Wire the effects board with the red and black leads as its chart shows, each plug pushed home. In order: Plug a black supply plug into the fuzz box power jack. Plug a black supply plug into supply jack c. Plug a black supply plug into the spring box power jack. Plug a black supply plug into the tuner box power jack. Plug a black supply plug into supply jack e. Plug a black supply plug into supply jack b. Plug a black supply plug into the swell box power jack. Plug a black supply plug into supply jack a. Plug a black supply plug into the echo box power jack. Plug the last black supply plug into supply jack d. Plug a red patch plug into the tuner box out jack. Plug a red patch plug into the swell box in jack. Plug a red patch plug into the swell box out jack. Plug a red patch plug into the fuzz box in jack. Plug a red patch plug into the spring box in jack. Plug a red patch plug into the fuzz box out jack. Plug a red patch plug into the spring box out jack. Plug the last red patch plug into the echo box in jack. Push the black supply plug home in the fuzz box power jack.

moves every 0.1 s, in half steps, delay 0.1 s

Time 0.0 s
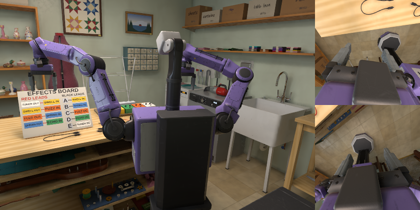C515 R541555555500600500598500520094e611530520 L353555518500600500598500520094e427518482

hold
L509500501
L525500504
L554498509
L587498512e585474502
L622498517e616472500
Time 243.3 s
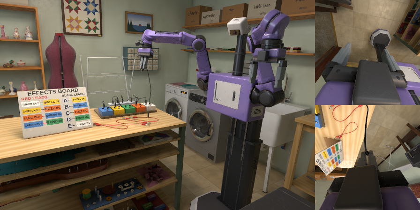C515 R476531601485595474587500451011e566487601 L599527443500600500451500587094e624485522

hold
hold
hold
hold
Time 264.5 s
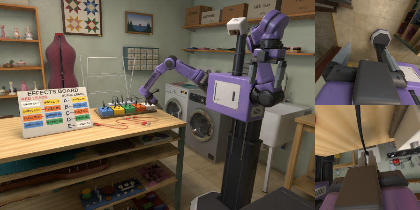C515 R511620682563574524464500593011e526521636 L599528443500600500451500587094e624485522

R448446516491554548500
R445448517492556549500
R443448520497556552500
R444446522501556552500
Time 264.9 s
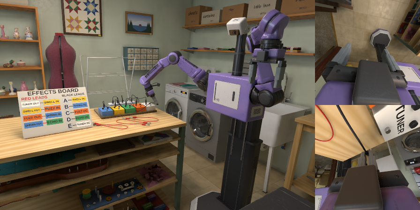C515 R502610684544590503494500600011e533512644 L599528443500600500451500587094e624485522

R443446524508556552500
R441444525512556553500
R440444527516554552500e533458480
R436446530520554550500e521464463
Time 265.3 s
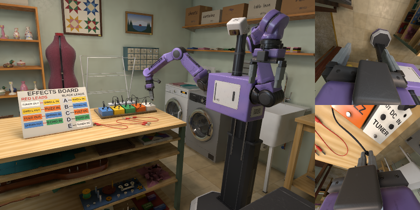C515 R492601688513599497528499596011e541504647 L599528443500600500451500587094e624485522

R426452536523554549500e503478454
R410462540527554548500e486492454
R390476544533552546500
R373488550538552544500
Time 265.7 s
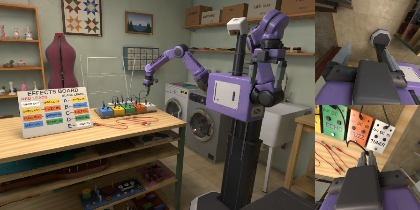C515 R479593694485598510557500582011e543500640 L599528443500600500451500587094e624485522

R362498554542550543500
R358502555545548539500
R368508554543544534500
R385516553540538529500
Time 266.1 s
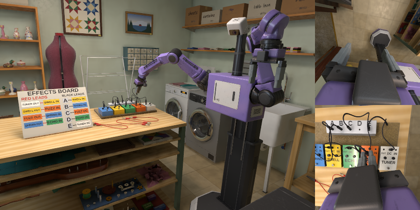C515 R456592703470587539579499561011e532509631 L599528443500600500451500587094e624485522

R410530550531526521500
R432542549522516514500
R454548545511508507500
R472548541
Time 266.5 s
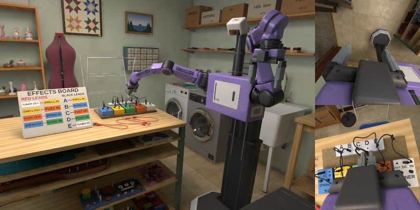C515 R441597711468575558588500548011e520530627 L599528443500600500451500587094e624485522

R483538531
R491526522
R495514510
hold
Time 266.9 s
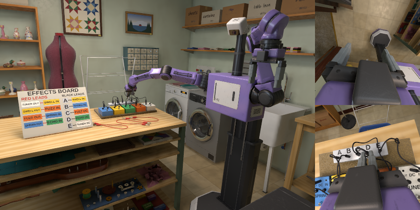C515 R437603716468575559588500547011e519540633 L599528443500600500451500587094e624485522

R500502500
hold
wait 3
R499510504
R497522510
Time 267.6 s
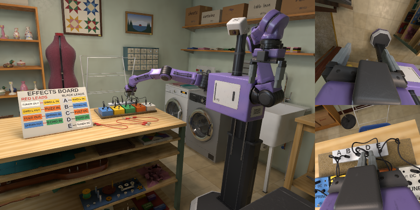C515 R437604717468575559588500547011e518541634 L599528443500600500451500587094e624485522

R496538514
R494546515
R495546510
R498538505
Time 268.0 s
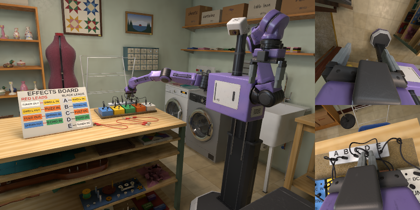C515 R437609718469575559588500547011e518546637 L599528443500600500451500587094e624485522

R498526501
R502516499
R502508499
hold
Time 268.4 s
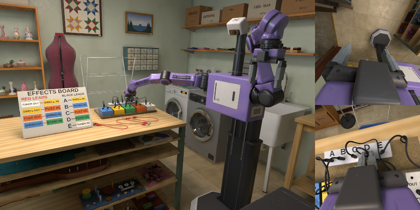C515 R436614719468574559588500548011e519550639 L599528443500600500451500587094e624485522

hold
hold
hold
R502504499499506498500
R500506500499510498500
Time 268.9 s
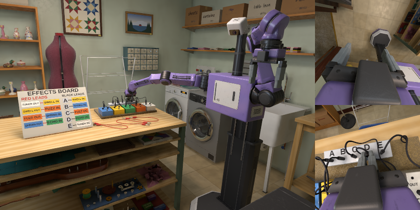C515 R436614719468574559588500548011e519550639 L599528443500600500451500587094e624485522

R500512500499506498500
R501520502497494499500
R501526502498484501500
R501526504497480499500
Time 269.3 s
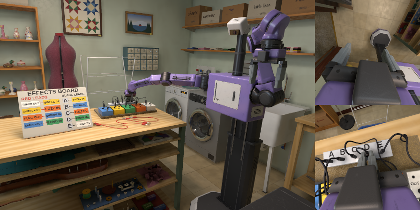C515 R436615719468574560588500547011e519552639 L599528442500600500451500587094e624485522

R501526504497492497500
R499520504497508497500
R501506502
R501496502
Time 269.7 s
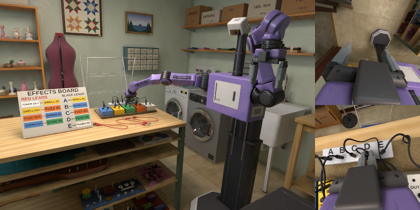C515 R436616719466573559587500550011e519551639 L599528442500600500451500587094e624485522

R501494502
R503494501497502499500
hold
hold
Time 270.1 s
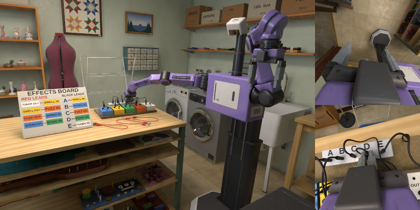C515 R436616719468575558588500548011e519551639 L598528443500600500451500587094e624485522

hold
R503494501502500499510
hold
hold
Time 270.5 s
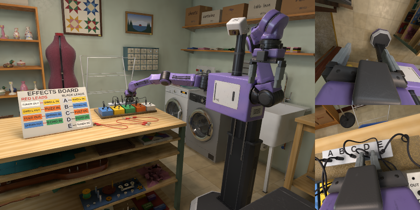C515 R436616719468575558588500548021e519551640 L599528443500600500451500587094e624485522

R499500498503500501497
hold
R499502498500500500500
R500498500
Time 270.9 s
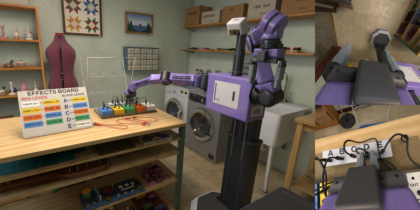C515 R436615719468574559588500548018e519550639 L599528443500600500451500587094e624485522

R502492495
R506482487
R514466472497500499503
R520446459495500498500
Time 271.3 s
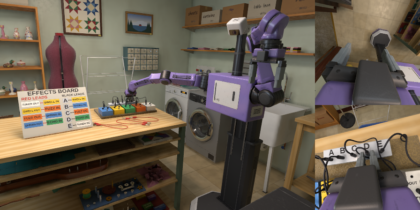C515 R437614718468575558588500548019e518549638 L599528443500600500451500587094e624485522

R528428440487498492500
R533418423476494487500
R537426400466488480500
R541442380457480473504
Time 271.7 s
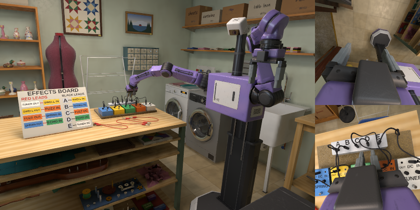C515 R441602707471581551587500550021e519534630 L599528443500600500451500587094e624485522

R543468356450470466500
R544486341449464463503
R547500329448460459500e527454499
R548504327451458456500
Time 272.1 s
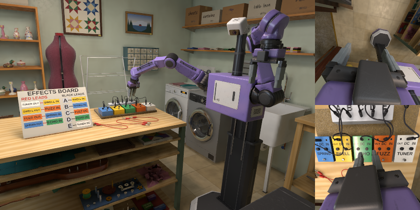C515 R449597684481595523577500563028e526518629 L599528443500600500451500587094e624485522

R549510329452458453500
R551520334455458450500
R551536343458458447500
R549552350462456445503
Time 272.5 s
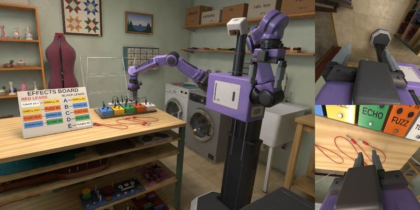C515 R458599655506600496559500580028e528514628 L599528443500600500451500587094e624485522

R548568358466456444500
R546576365470458443500
R545576379475462445500
R540568395480466450500
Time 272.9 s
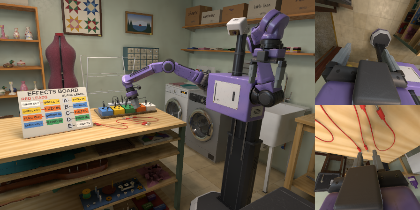C515 R466610631541590484537499593031e522526627 L599528443500600500451500587094e624485522

R531552424485474463500
R523536450491482474500
R514518474
R507508489497496492500
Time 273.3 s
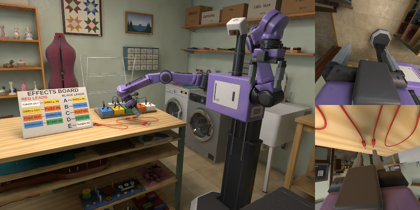C515 R471619618561578486523500597031e517545623 L598528443500600500451500587094e624485522

hold
hold
hold
hold
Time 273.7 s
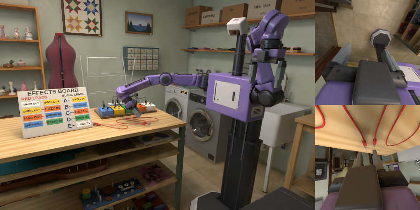C515 R472619618563576486522500598031e516549622 L599528443500600500451500587094e624485522

hold
R505506496
R511512494499502498500
R519526489498504494500
R526538485497508492500
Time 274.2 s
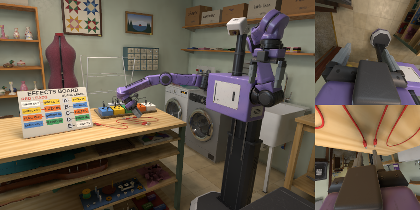C515 R473621617563576485522500597031e516548622 L599528443500600500451500587094e624485522

R530548483497508491500
R528550484497506492500
R523546488498504494500
R516540492
